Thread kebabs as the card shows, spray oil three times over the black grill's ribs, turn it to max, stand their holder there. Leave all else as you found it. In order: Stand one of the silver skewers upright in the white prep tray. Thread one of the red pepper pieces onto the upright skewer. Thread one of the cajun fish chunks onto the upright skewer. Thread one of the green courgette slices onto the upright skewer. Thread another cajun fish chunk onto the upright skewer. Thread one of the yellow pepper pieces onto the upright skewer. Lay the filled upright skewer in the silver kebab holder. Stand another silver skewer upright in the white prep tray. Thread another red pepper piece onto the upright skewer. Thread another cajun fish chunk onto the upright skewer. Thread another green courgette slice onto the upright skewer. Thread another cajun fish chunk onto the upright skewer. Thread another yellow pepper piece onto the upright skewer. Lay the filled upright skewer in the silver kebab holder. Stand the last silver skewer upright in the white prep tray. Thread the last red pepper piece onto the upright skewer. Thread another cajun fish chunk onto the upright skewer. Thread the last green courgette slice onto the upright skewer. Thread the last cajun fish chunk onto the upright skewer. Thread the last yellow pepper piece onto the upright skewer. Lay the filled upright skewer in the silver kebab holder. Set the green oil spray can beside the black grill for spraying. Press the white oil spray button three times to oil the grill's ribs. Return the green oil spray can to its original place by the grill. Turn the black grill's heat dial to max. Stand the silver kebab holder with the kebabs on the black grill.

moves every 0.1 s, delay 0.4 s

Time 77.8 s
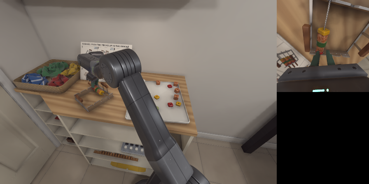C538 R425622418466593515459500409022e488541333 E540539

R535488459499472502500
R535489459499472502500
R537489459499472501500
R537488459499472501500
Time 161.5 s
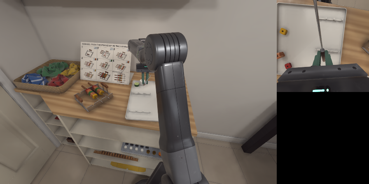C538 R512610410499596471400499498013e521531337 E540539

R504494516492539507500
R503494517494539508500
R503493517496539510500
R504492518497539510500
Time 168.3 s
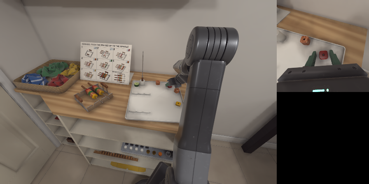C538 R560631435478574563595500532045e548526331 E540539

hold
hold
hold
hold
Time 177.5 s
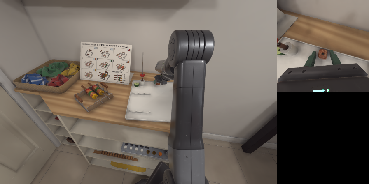C538 R539631445481575564596500529047e537528336 E540539

hold
R500499499
hold
hold
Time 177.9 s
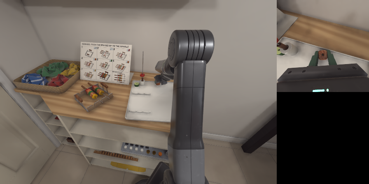C538 R539631445481575564596500529028e537528336 E540539

R500487499
R500474499501499500500
R499461498501498500500
R497453498500497500500
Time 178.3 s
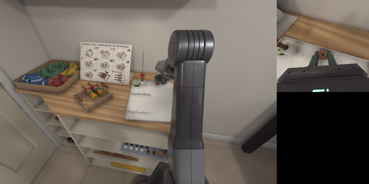C538 R539631445481575564596500529028e537528336 E540539

R493448498500492500500
R488448498500486500500
R485450498500483501500
R484450498500481501500
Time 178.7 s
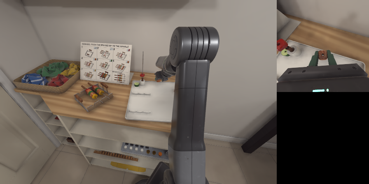C538 R539621445480574564595500531028e537525331 E540539

R484450497500480500500
R484449497500481500500
R484449497500481501500
R483450496500481501500
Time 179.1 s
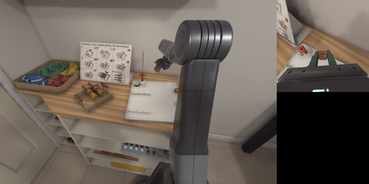C538 R534599444468574559588500547028e538521324 E540539

R480453496500481500500
R476459496500483500500
R470477496500489501500
R466495496500495501500
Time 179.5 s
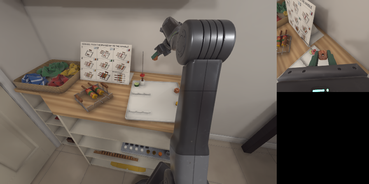C538 R527576444453574547571500571028e539521324 E540539

R472503496
R482503497
R492501498
hold
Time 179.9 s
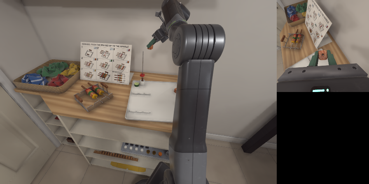C538 R516560442443575534552500585028e537524329 E540539

hold
hold
R500499498
hold
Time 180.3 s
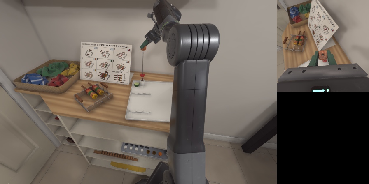C538 R507562442442574534551500586028e534523328 E540539

hold
R499499499
R498500500
R499502500
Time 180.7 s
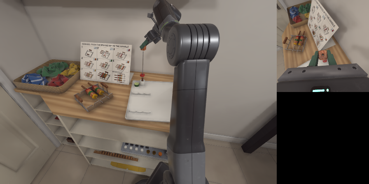C538 R507562442442574534551500586028e534523328 E540539

R500504499
R500505498
R500509498
R500516498
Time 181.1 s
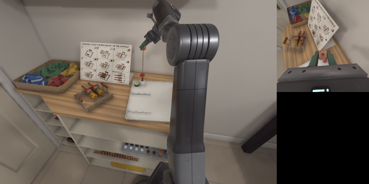C538 R506562442442574534551500586028e534523328 E540539

R501526499
R501537498
R500546498
R500550499
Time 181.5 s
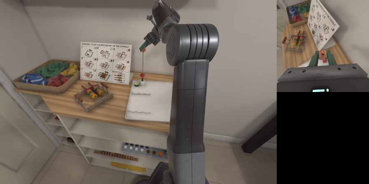C538 R506565442442574534551500586028e534523328 E540539

R500551499
R501548498
R501539498
R500527498
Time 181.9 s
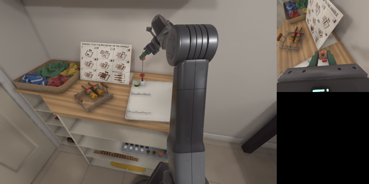C538 R506581442442574534551500586028e534524329 E540539

R500517498500500500519
hold
R500501499
R500499499
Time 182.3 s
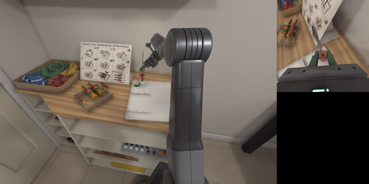C538 R506602442442574534551500586028e534527334 E540539

hold
hold
hold
hold
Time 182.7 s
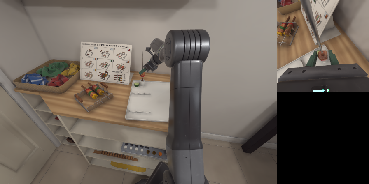C538 R506607442442574534551500586047e534528335 E540539

hold
hold
hold
hold
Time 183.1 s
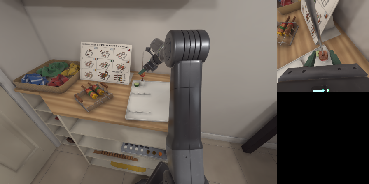C538 R506607442442574534551500586047e534528335 E540539

hold
hold
hold
hold
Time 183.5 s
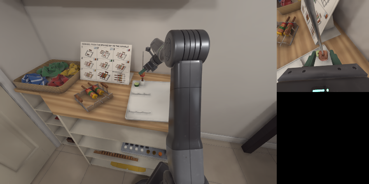C538 R506607442442574534551500586047e534528335 E540539

hold
R507492495501500500506
R514485490
R522476485
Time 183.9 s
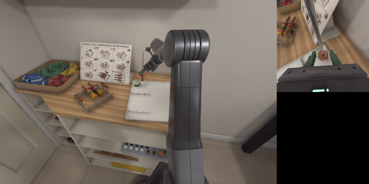C538 R506607442442574534551500586047e534528335 E540539

R528471482
R532467480
R533467479
R533466479
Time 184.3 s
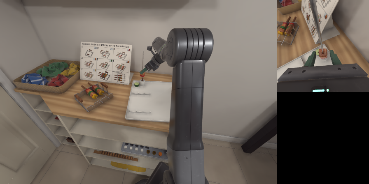C538 R509604440442574534551500586047e535526332 E540539

R528468479500498498500
R507477480500490491500
R484489482500482485500
R466501488500478482500
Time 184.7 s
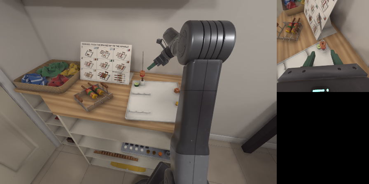C538 R523591432442574535551500586053e540520323 E540539

R456510492501477482500
R453514495501477482500
R454514495501477482500
R454513495501477482500
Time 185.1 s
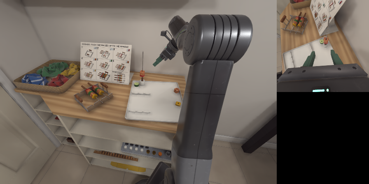C538 R526581424447581527538494592053e540518317 E540539

R454513495501478482500
R455512496501478482500
R456512497501478482500
R459516501501477481500
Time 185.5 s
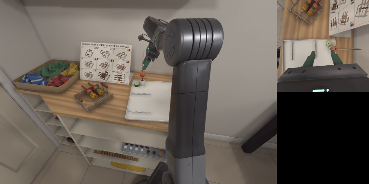C538 R507586422465593512500487599053e529520322 E540539

R467521506501478482500
R492527514501484488500
R517530522501492494500
R531529525501497498500
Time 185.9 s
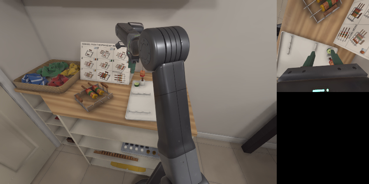C538 R487592420490599505463491593053e515526327 E540539

R531526523
R527521519
R522517515
R516512510
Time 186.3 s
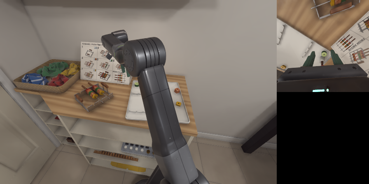C538 R482604427508599506441500581053e506534335 E540539

R510507506
R505502502
hold
R500499498
